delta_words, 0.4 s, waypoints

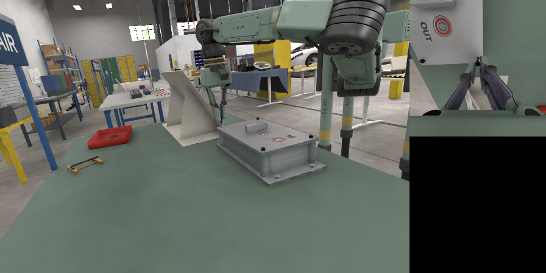R 29 161 723, 0 100 0, -96 0 -28, 9. Base. Camera 1139, -4 30 95, 99 12 0

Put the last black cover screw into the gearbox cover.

R down 5 near 1 tipaway 0 close 9
